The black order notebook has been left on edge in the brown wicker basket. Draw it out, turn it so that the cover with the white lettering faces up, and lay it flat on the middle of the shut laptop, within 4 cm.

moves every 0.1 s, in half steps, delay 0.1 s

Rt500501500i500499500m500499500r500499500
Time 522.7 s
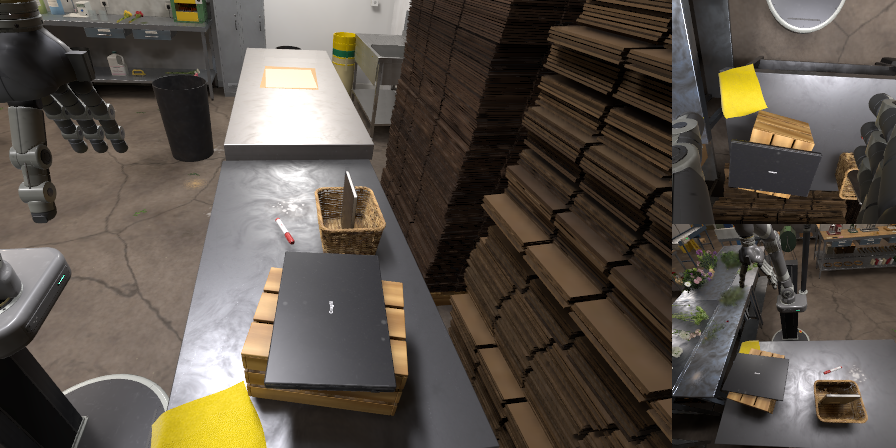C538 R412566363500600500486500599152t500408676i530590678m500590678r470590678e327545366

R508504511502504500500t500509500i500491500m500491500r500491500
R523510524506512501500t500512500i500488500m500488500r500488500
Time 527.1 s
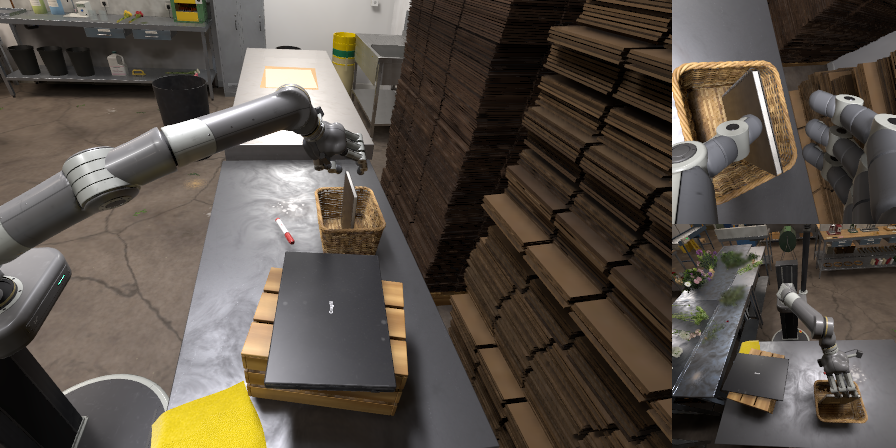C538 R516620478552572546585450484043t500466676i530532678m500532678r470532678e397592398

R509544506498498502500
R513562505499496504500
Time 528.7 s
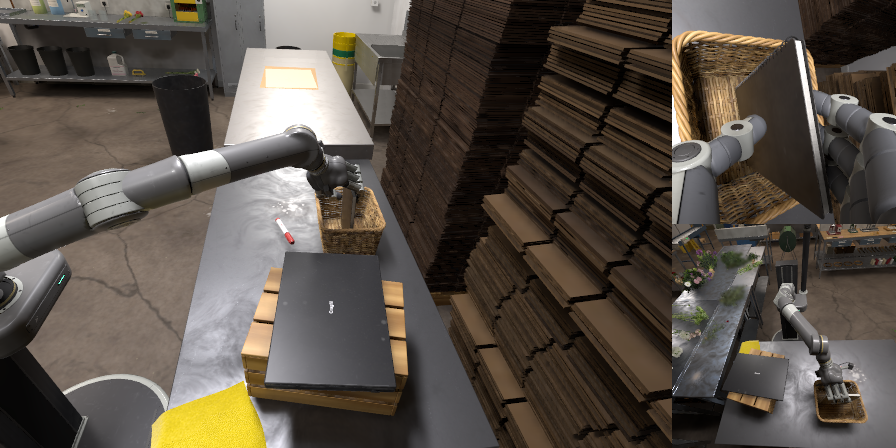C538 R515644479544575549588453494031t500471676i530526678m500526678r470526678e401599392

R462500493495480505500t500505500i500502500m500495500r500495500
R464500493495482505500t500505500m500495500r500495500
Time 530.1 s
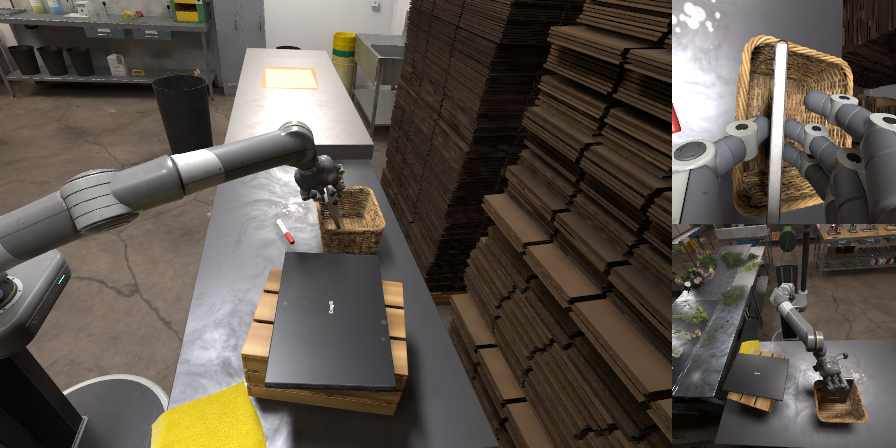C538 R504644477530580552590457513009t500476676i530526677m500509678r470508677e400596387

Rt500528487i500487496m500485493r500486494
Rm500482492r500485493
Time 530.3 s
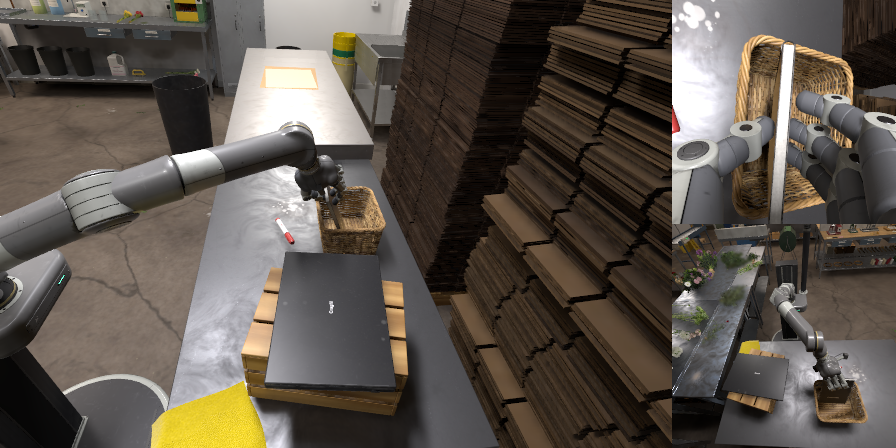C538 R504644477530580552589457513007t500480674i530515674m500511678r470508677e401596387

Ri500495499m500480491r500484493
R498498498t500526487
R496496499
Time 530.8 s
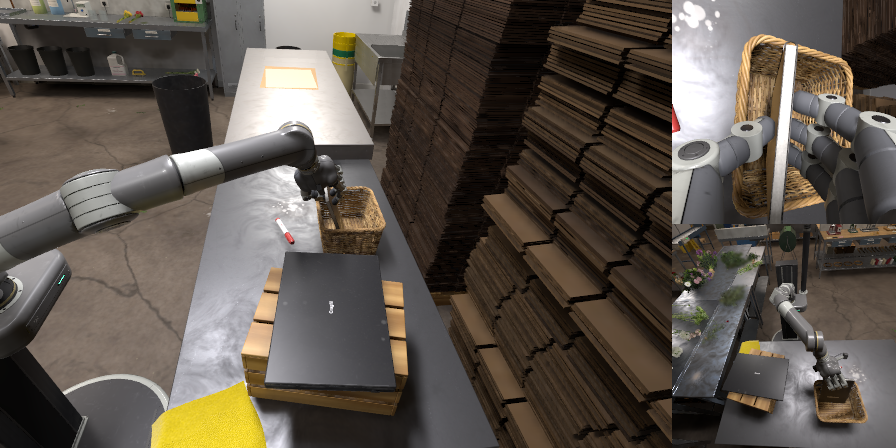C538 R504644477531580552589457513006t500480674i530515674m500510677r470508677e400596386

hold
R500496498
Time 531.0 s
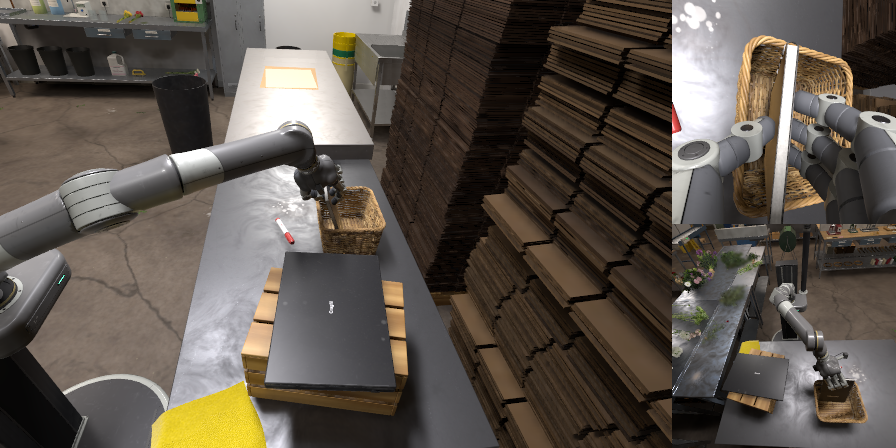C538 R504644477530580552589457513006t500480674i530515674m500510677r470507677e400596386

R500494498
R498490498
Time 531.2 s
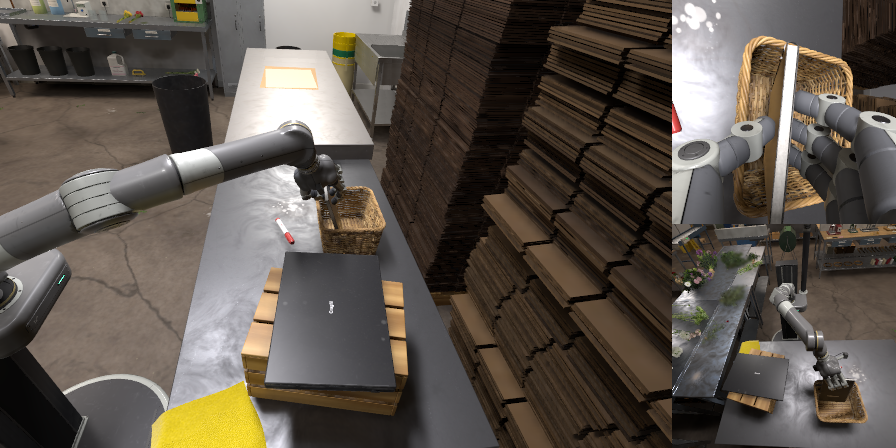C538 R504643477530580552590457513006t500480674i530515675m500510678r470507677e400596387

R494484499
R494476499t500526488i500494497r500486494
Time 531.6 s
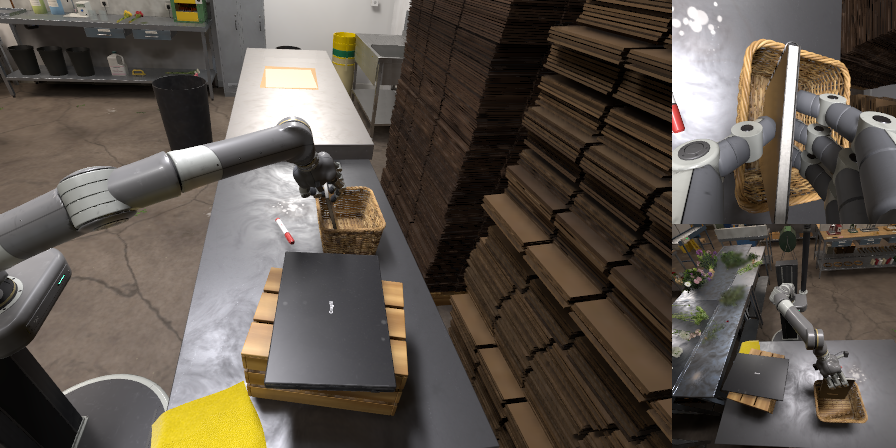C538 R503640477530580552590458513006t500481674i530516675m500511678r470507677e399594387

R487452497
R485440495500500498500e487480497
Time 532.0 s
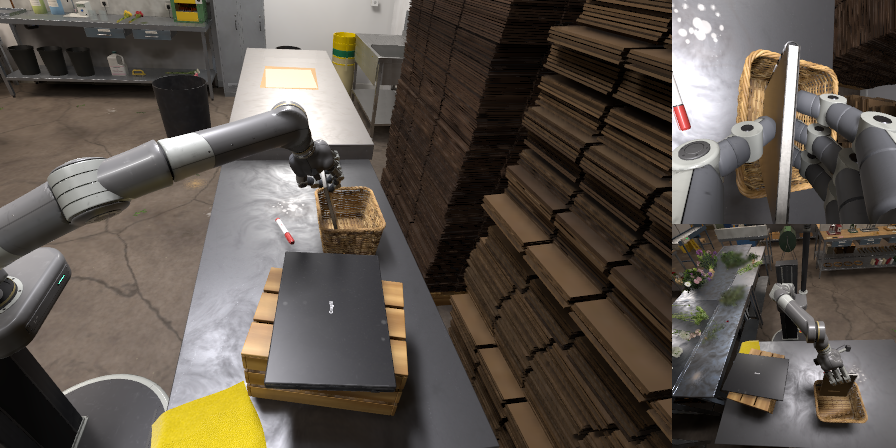C538 R500629476531579552589456513006t500481674i530516675m500511678r470508677e396589386

R475406497t500525489i500492497
R475404497499498496500
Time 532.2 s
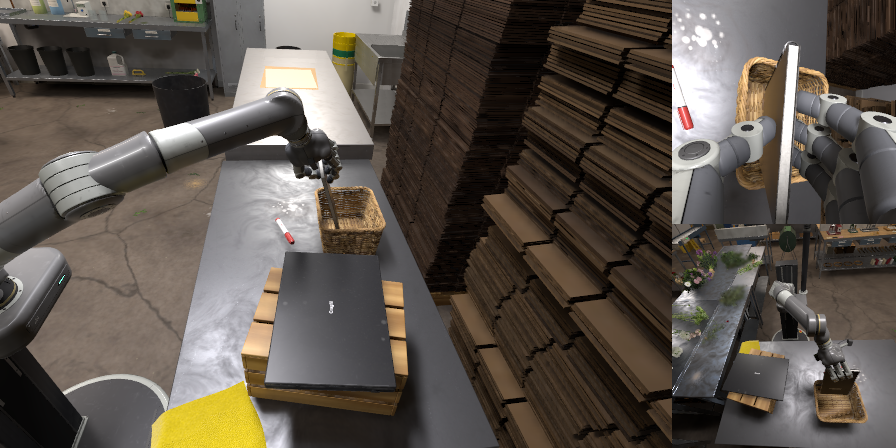C538 R499622476532579552589455513006t500481674i530516675m500511678r470508677e395587386

R477414497
R483434497502500498500
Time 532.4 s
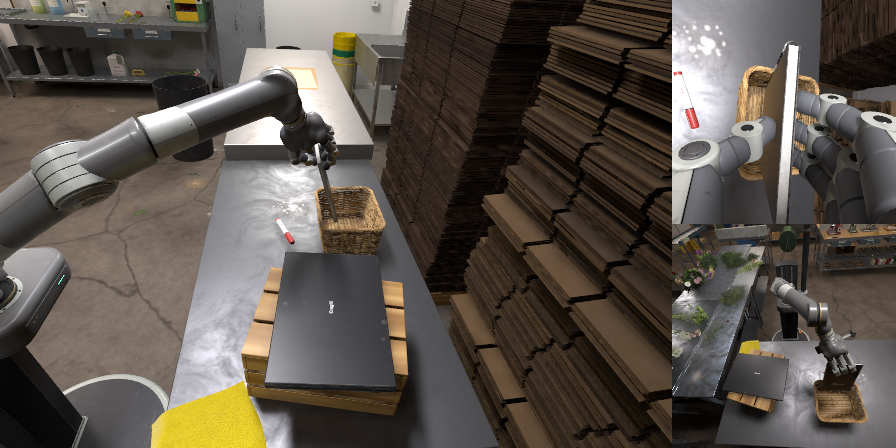C538 R496612476533579552588454513006t500481674i530516675m500511678r470508677e392583388

R489456498
R496480499
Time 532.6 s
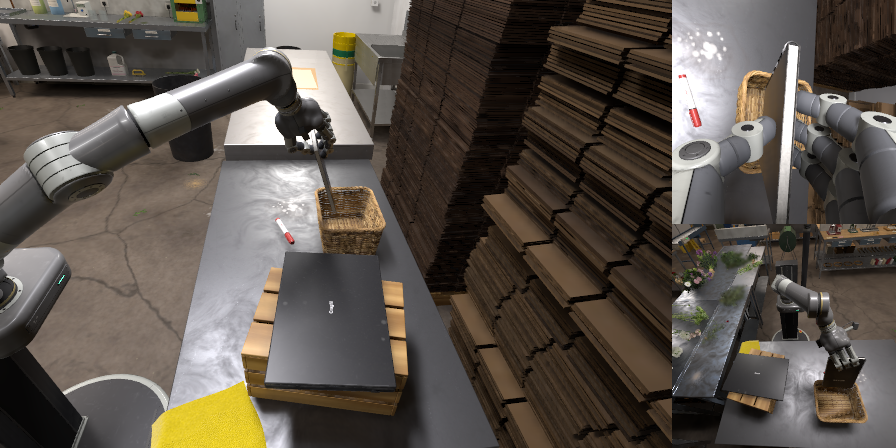C538 R494604475533578553588454513006t500481674i530516675m500511678r470508677e391581390

hold
R500498498500500498500
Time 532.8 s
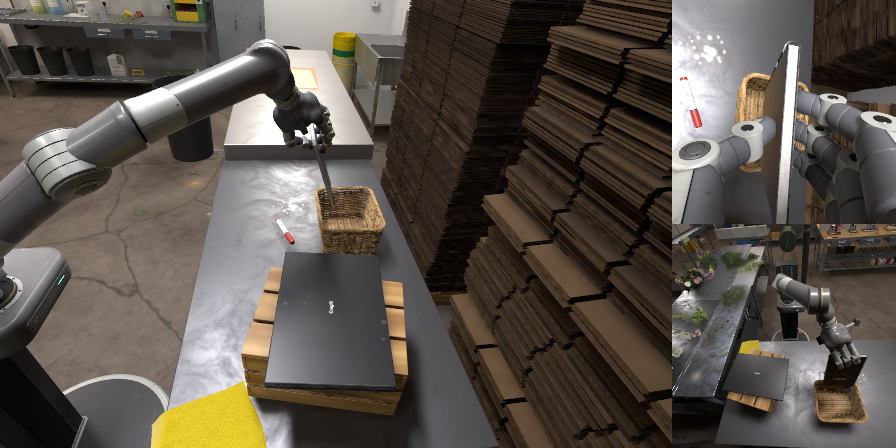C538 R493602475533578553588454513006t500481674i530516675m500511678r470508677e390580390

hold
hold
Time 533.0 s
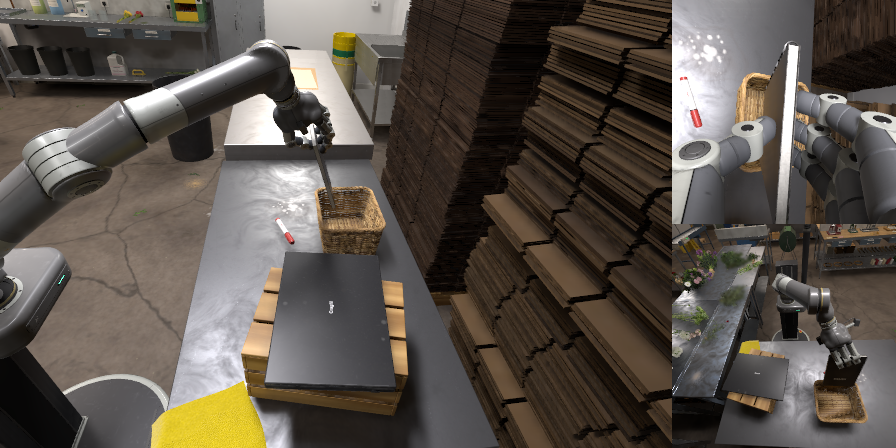C538 R493602475534578553587453513006t500481674i530516675m500511678r470508677e390580390

R500492492497506496500
R499486484494512493500
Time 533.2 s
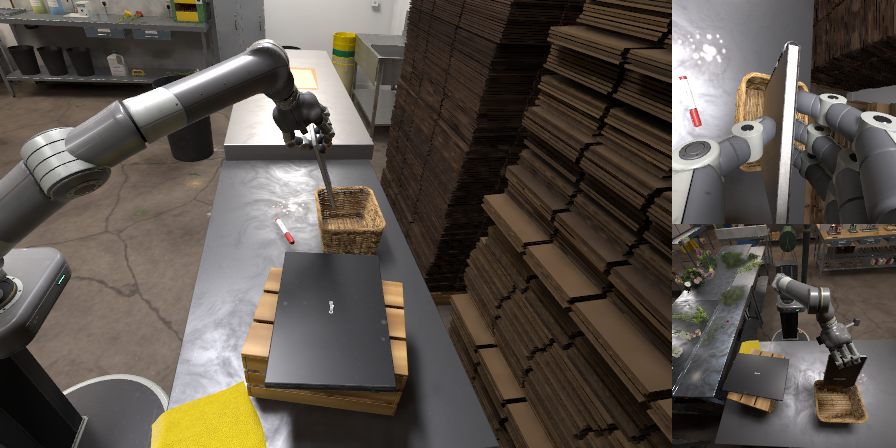C538 R493602475534578552587453513006t500481674i530516675m500511678r470508677e389579390

R497478476494516491500
R496476472492520489500
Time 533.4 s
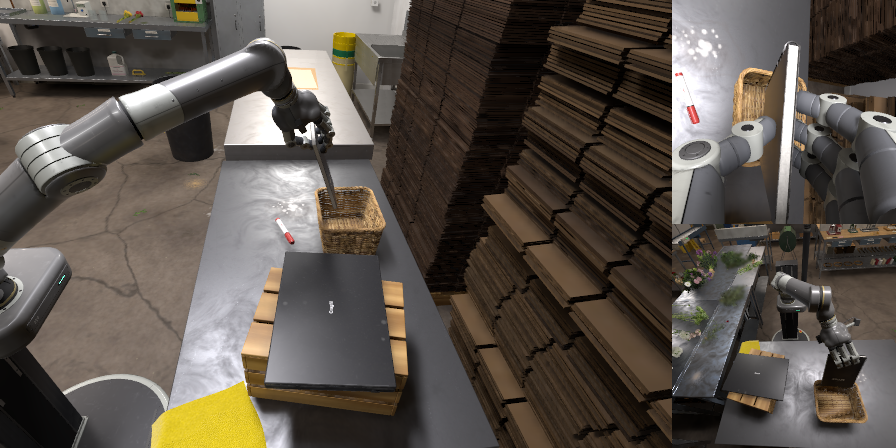C538 R494601474538578549587451510006t500481674i530516675m500511678r470508677e388577389

R500476467489524486500e467462486
R499476464487526484500t500524489i500491496m500479490
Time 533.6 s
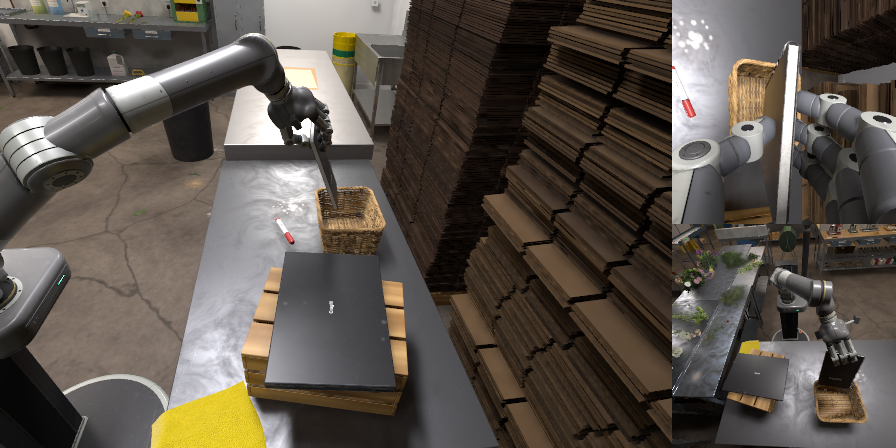C538 R494598469547578542585447504006t500481674i530516675m500511678r470508677e382571386

R498478462487528484500
R498480460487530484500
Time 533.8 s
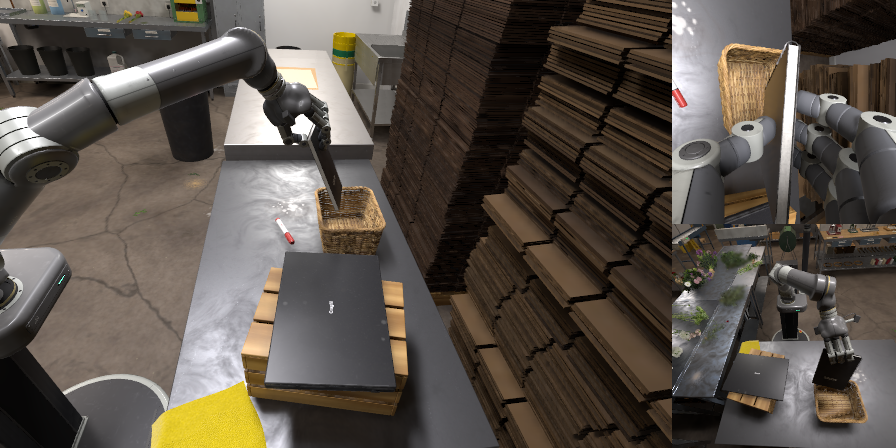C538 R494595465555577533582442498006t500481674i530516675m500511678r470508677e378567386

R498486462485530485500
R500490461485530485500
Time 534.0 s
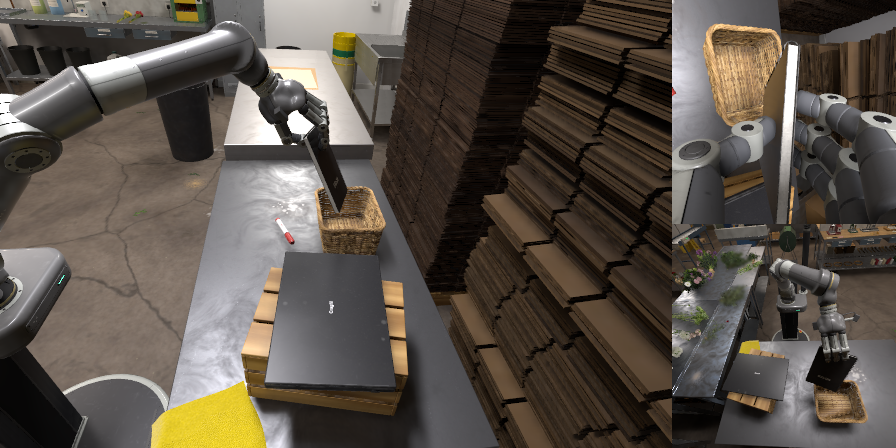C538 R494594461562575522578438492006t500481674i530515674m500511678r470508677e373563387

R500494461486530482500
R500496461486530482500
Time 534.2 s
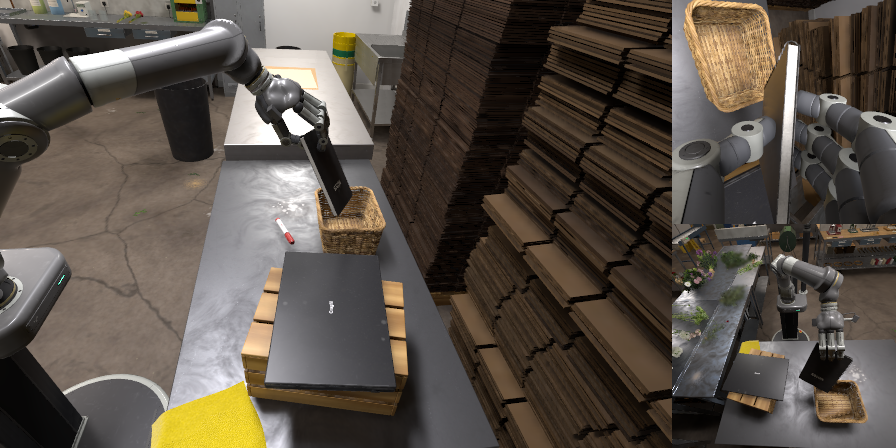C538 R494593457567573514574434488006t500481674i530515674m500511678r470508677e371562388

R500500461485530485500
R503504463485530485500
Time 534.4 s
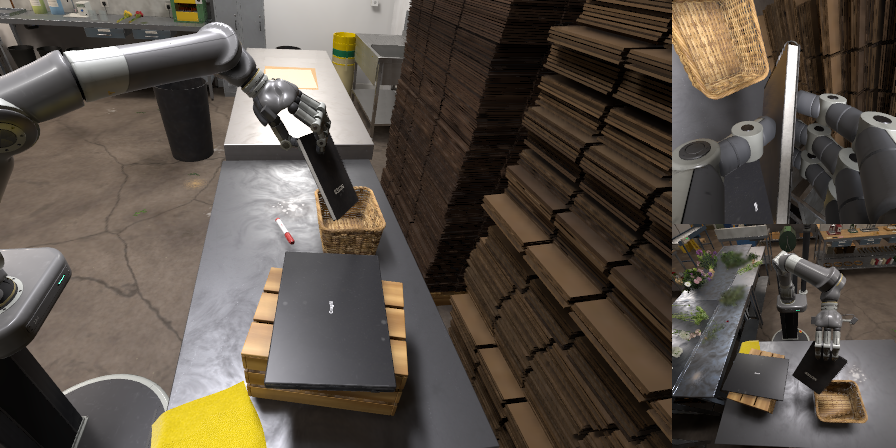C538 R495593452573569502568429484006t500481674i530516674m500511678r470508677e368559390

R503510463484530483500
R500512461484530483500
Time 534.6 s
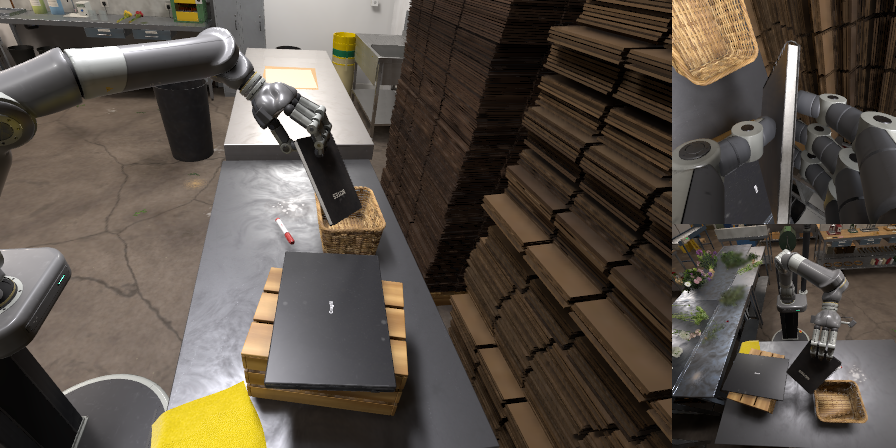C538 R495593448576564490562424480006t500481674i530515674m500511678r470508677e366558393

R500516461485530485500
R502522461485530485500
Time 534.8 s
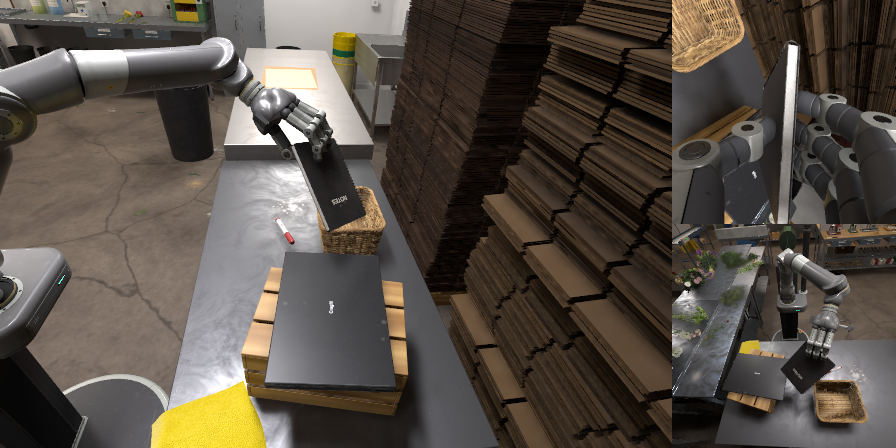C538 R495595442578557476553418477006t500481674i530516674m500511678r470508678e365558397

R505528462485530485500
R505528462484530483500
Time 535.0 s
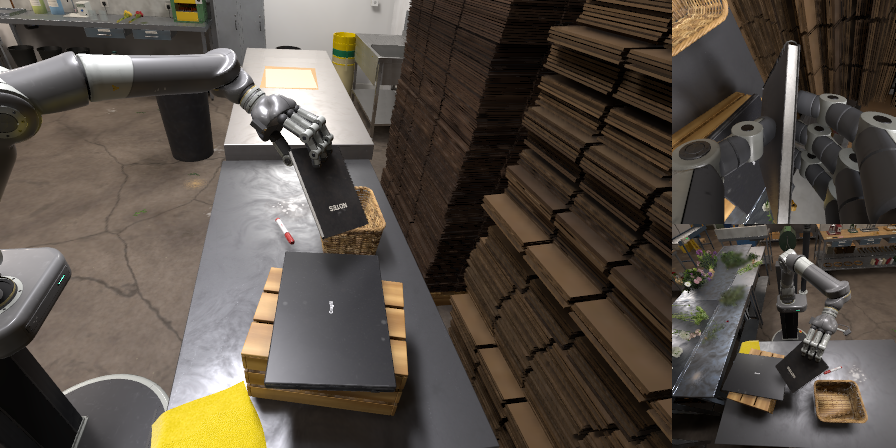C538 R496597439578553467547415476006t500481674i530516674m500511678r470508678e365559399

R503532463484530483500t500523490i500490496
R503538463485530485500
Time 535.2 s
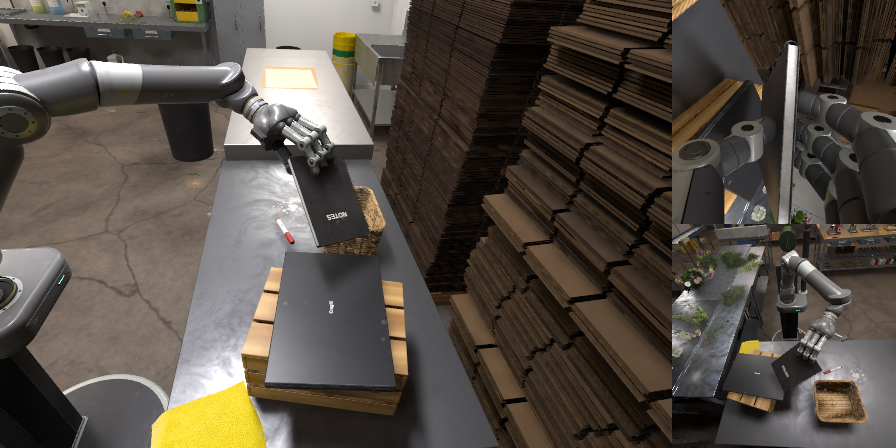C538 R496599434577546456539411476006t500481674i530516674m500511678r470508678e367560402

R505540462485530485500
R505542462485530485500
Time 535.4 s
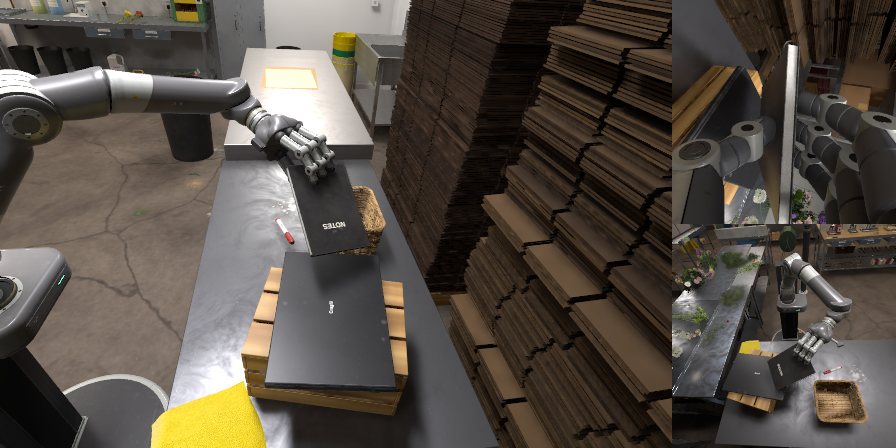C538 R497603430574539445531408477006t500481674i530515674m500511678r470508678e369563406

R503542467485528487500e537542533
R502538471487524488500e534540528
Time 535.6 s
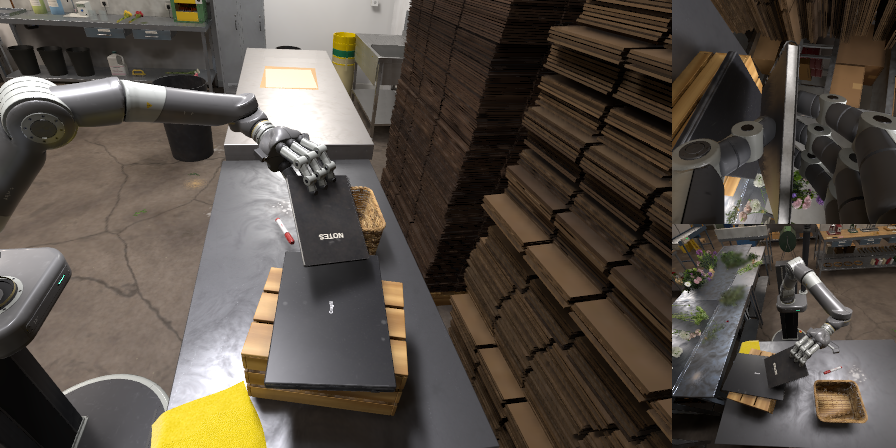C538 R497609424568530433522405479006t500481674i530516674m500511678r470508678e374569411

R503532475490518490500
R503524483492514491500
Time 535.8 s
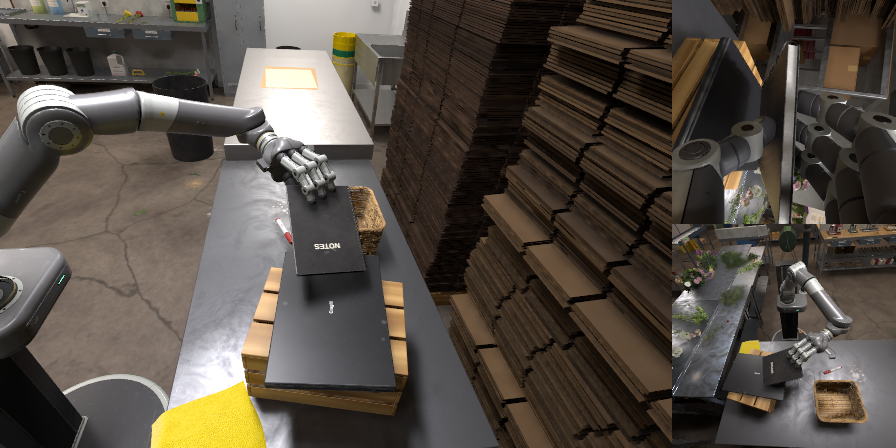C538 R498613421563525427516403481006t500481674i530516674m500511678r470508678e377573414

R500512492
hold
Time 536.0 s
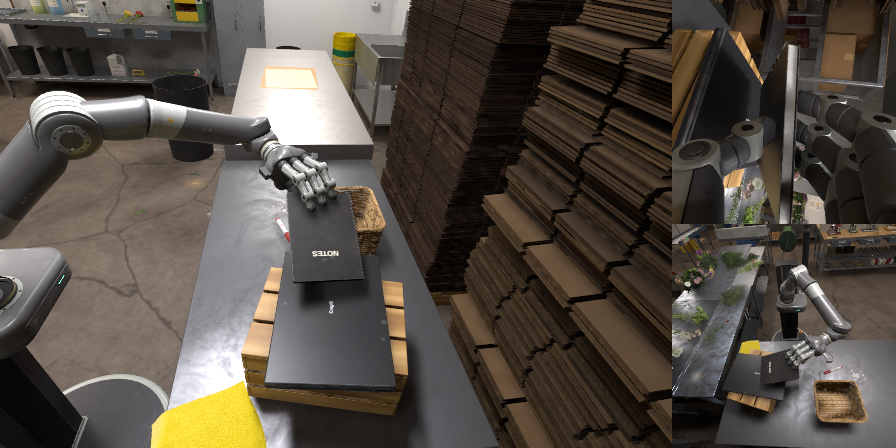C538 R498614420561522424513402482006t500481674i530516675m500511678r470508678e378574415

R498498498498500500500
hold
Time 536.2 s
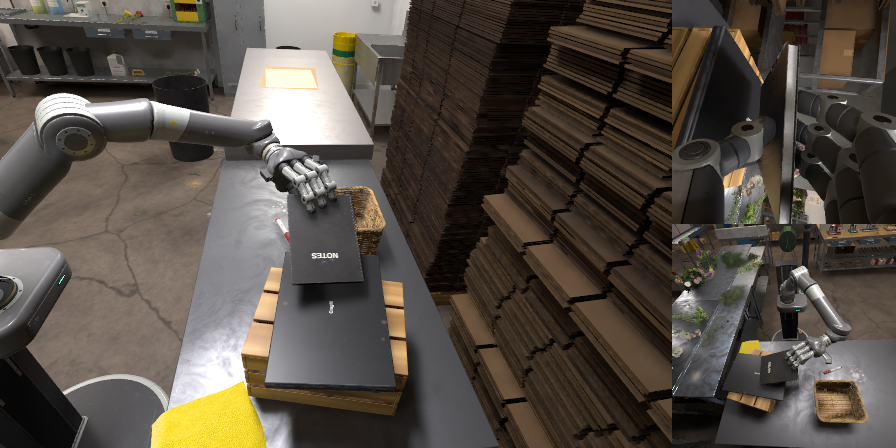C538 R498615419561521423513402483006t500481674i530516675m500511678r470508678e379575415

R500502500
R498510500496500501500i500489494m500478489
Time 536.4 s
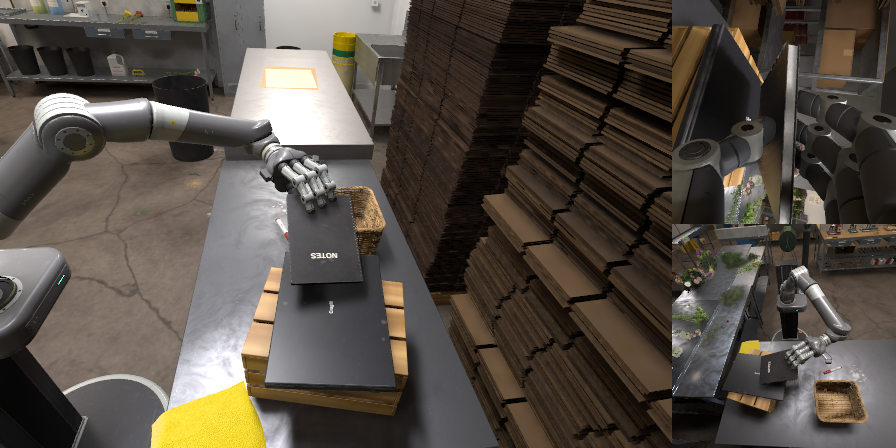C538 R498615419561521423513402483006t500481674i530516675m500511678r470508678e379575415

R498522498
R498542498495500503500
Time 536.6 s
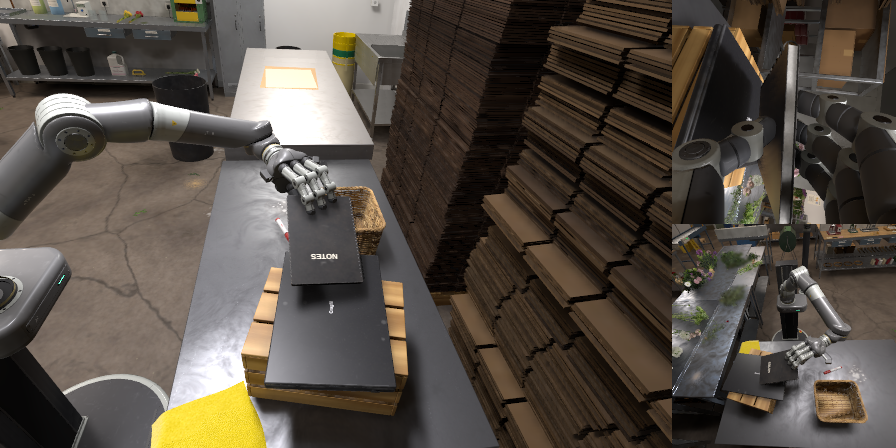C538 R497617419561521423513402484006t500481674i530515674m500511678r470508678e379575416

R497558496495498505500
R498566498495498505500
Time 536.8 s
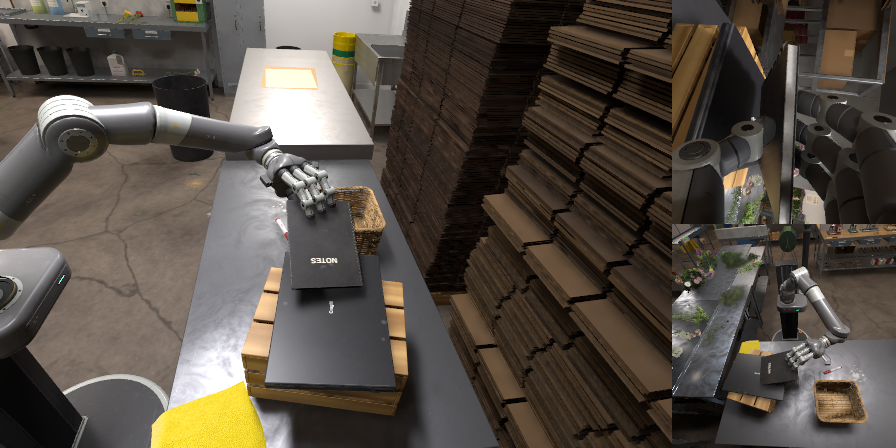C538 R497620419560521423514402485006t500481674i530515674m500511678r470508678e380576416

R498566498
R498562498496500503500
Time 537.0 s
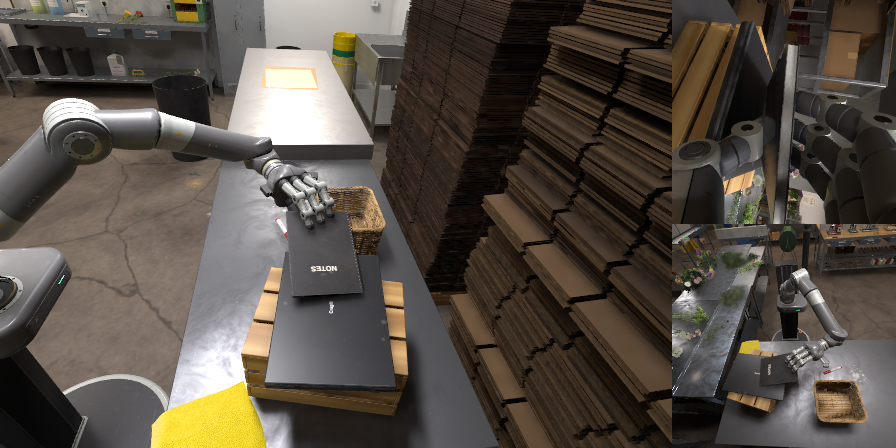C538 R497629419561520423516402487006t500480675i530514673m500510677r470507677e382579417

R500550498498500502500i500492497m500480491r500487494
R500536498
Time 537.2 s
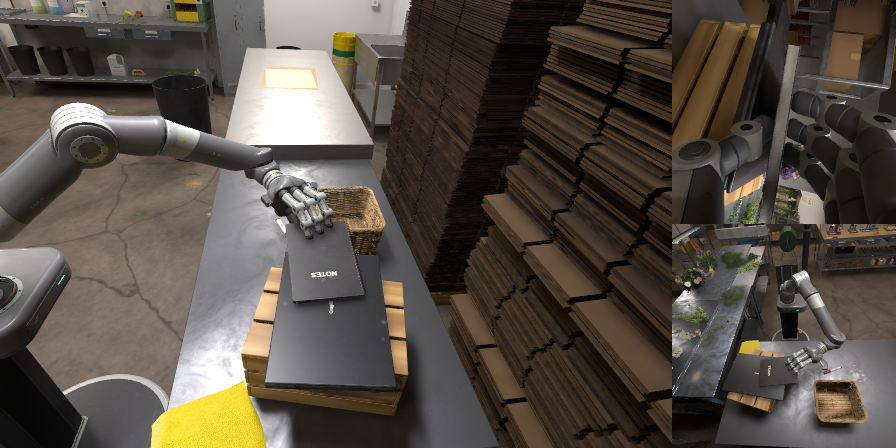C538 R497635419561520423517402488007t500479676i530513672m500509677r470506677e383580418

R500526498
R500516500502500502500
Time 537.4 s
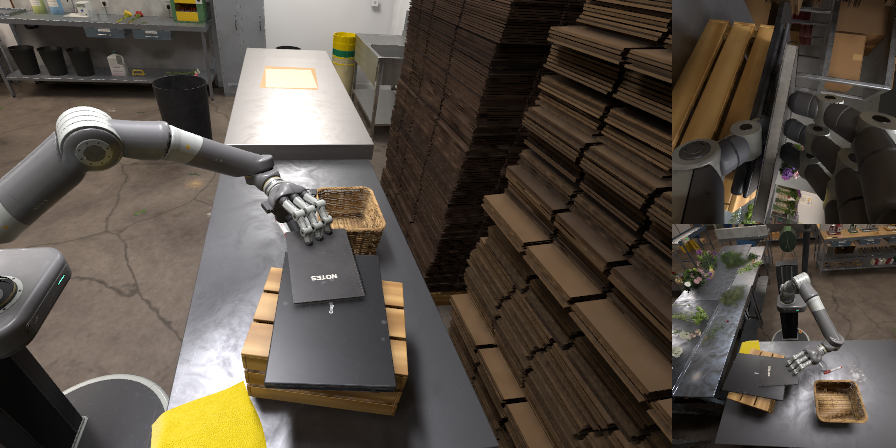C538 R497639419561520423517402488007t500478676i530512672m500509677r470506677e384582418

R500506500t500527488i500496499m500482492
hold
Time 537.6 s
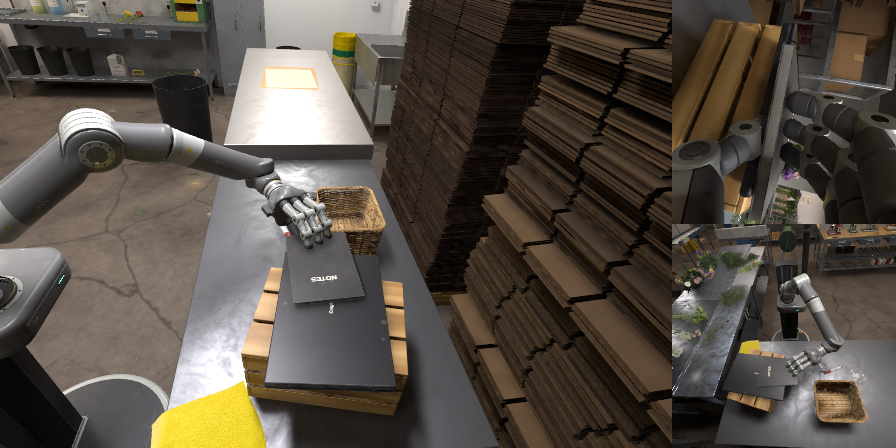C538 R497641419560520423517402488007t500478676i530511672m500508677r470506677e384583419

hold
R500500498504500499500
R500500498502500500500t500521491i500498499m500487494r500491496
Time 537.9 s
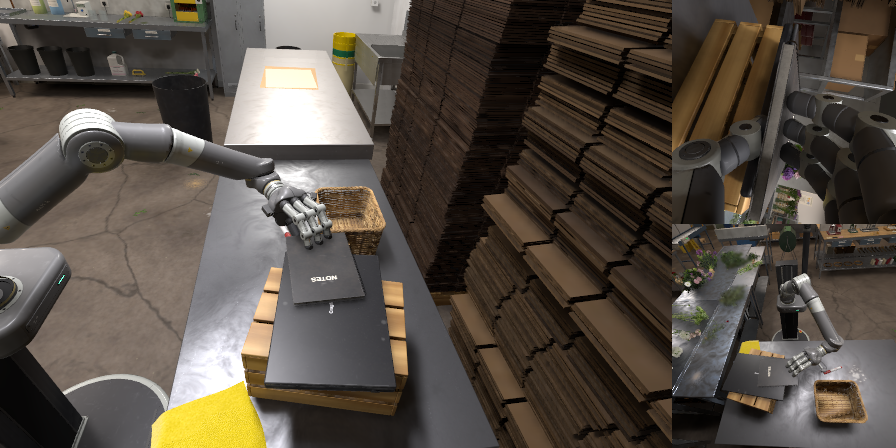C538 R497641419560520423518402488007t500478677i530511672m500508677r470506677e384583419

Rt500508498i500499500m500495499r500497499
R500502500t500499500i500501500m500501500r500501500
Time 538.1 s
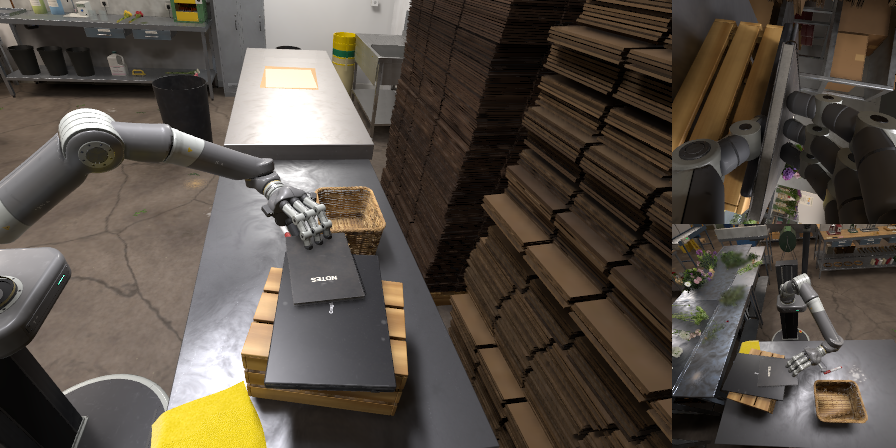C538 R497641419560520423518402488007t500478677i530511672m500508677r470507677e384583419

Rt500498500i500502500m500502500r500502500
Rt500497499i500504500m500503500r500503500
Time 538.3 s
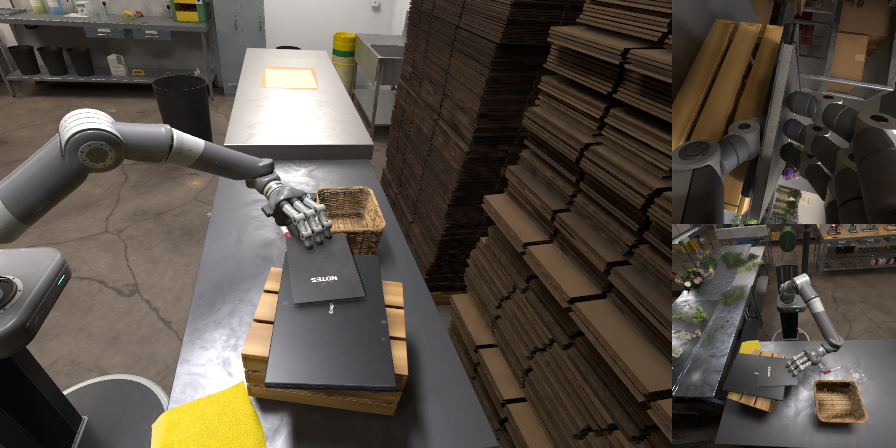C538 R497641419560520423517402488010t500476677i530511672m500510677r470508677e384583419

Rt500497499i500505500m500504500r500504500
Rt500489499i500517504m500515500r500519500
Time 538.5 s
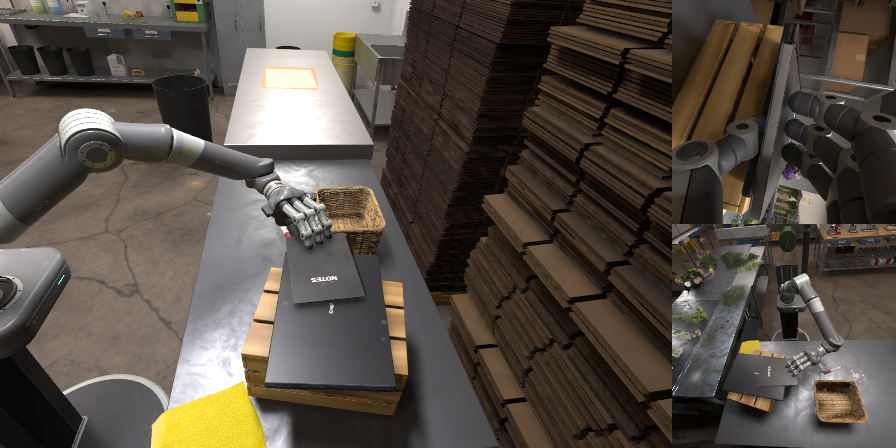C538 R497641419560521423517402488014t500474677i530514672m500512677r470510677e384583419

Ri500520505m500521501r500521501
Rt500493500r500519501
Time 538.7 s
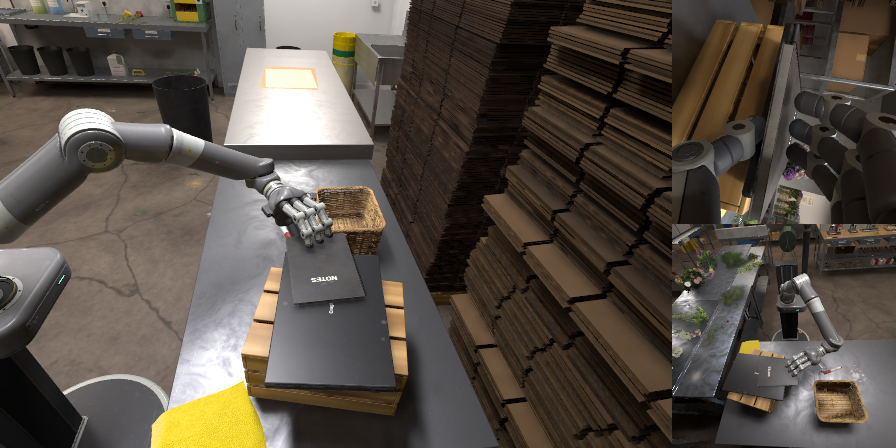C538 R497641419560521423517402487032t500467676i530526676m500523677r470523677e384583419

Ri500507502
R502500500t500499500i500501501
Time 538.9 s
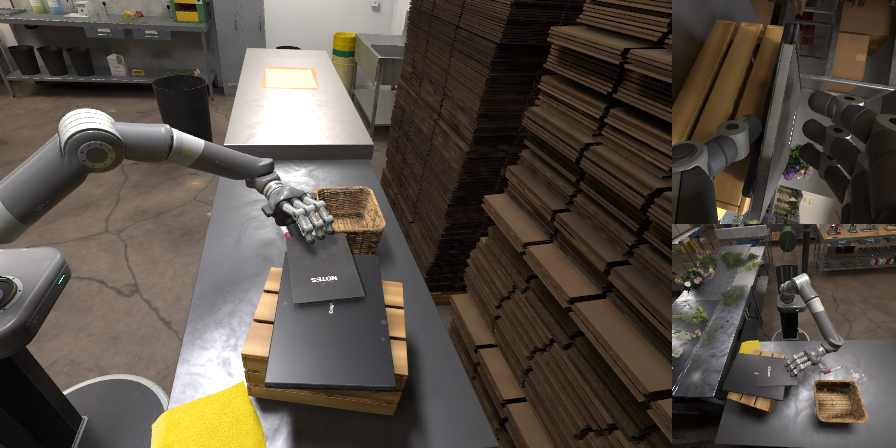C538 R497641419560521423517402487043t500465676i530533677m500531678r470531678e384583419

Ri500500501
hold
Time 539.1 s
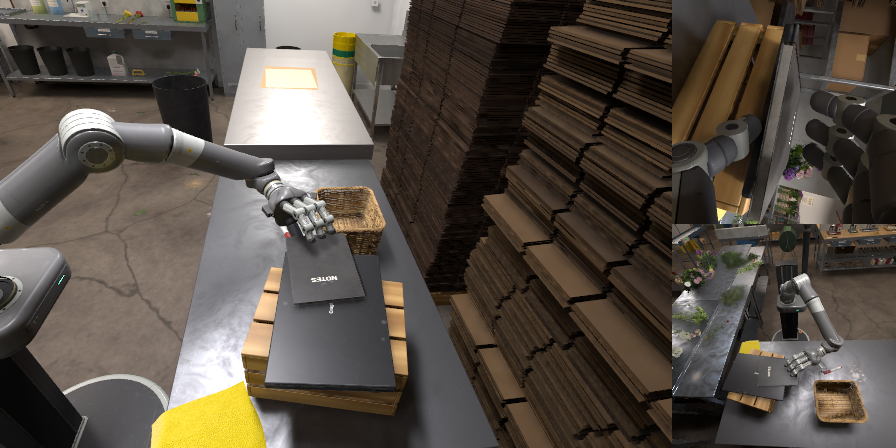C538 R497641419560521423517402487044t500465676i530533678m500532678r470533678e384583419

hold
R499500506504500501500
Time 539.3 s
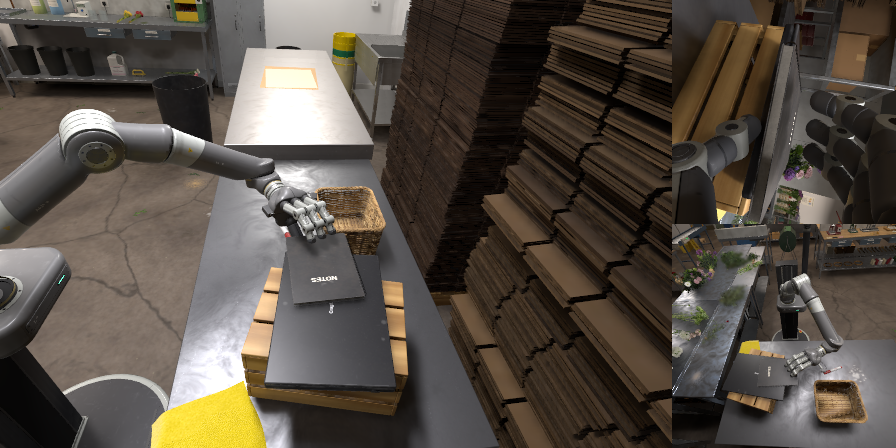C538 R497641419560521423517402487044t500465676i530533678m500532678r470533678e384583419

R499498515511500504500
R501494524516502509500
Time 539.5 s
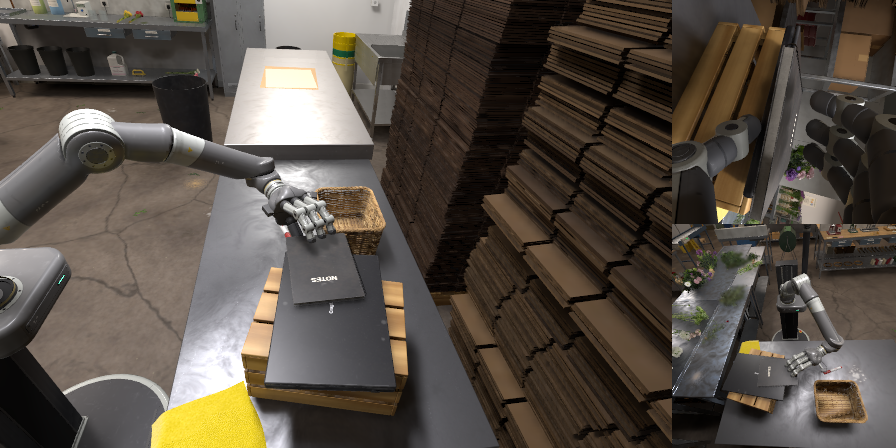C538 R497641420560523424518403485044t500465676i530533678m500533678r470533678e384583419

R500492533523502512500
R501494536527502515500e507500484
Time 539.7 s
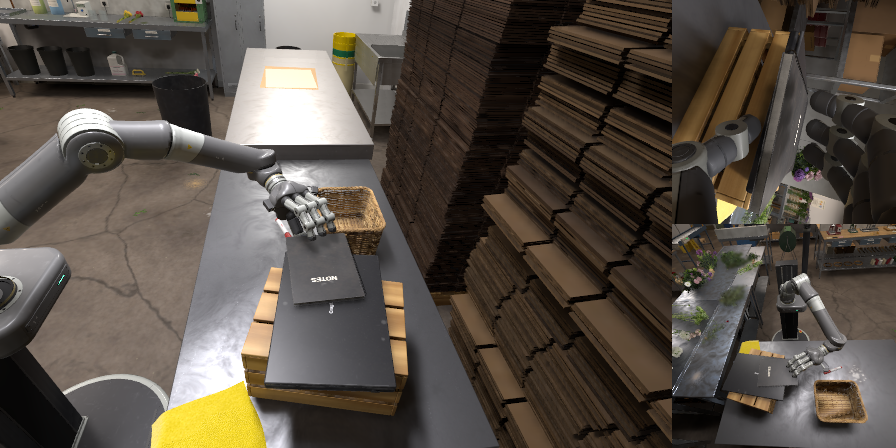C538 R497641423558531425522405478045t500465676i530533678m500533678r470533678e384583418

R503488534530502516500
R506480517530502518500
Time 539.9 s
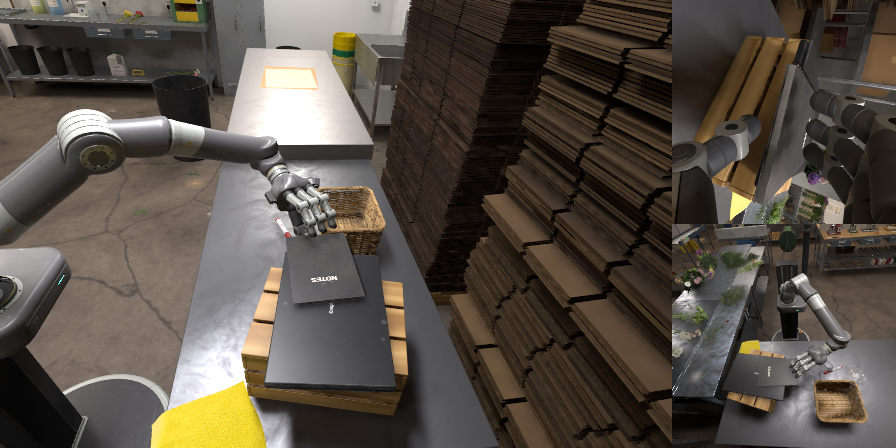C538 R497640427556542428527409468045t500465676i530533678m500533678r470533678e385583417

R507470503531500520500
R506462489529498521500
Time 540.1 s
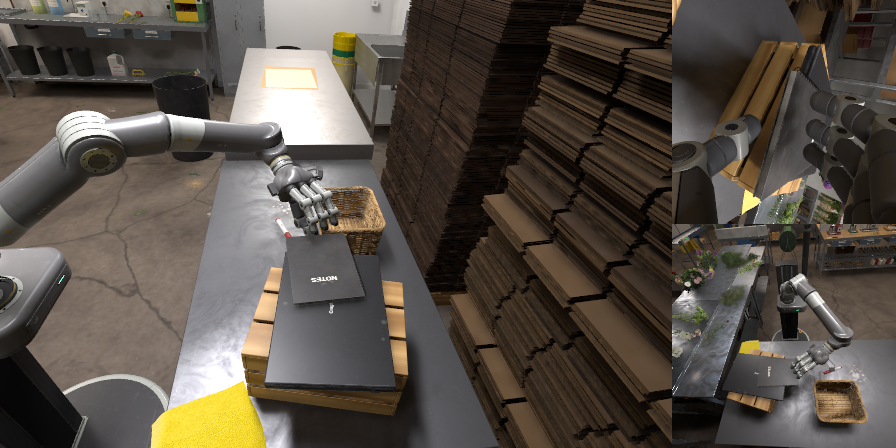C538 R498638429552554433533416458045t500465676i530533678m500533678r470533678e386583415

R508462480527498521500
R509478465520500516500
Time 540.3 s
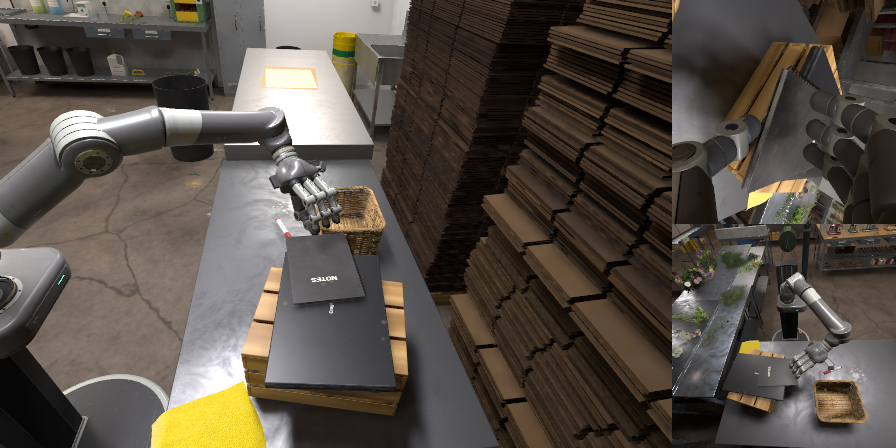C538 R498633427546567442541426448045t500465676i530533678m500533678r470533678e387581410

R512494451512500510500
R512500440509500506500
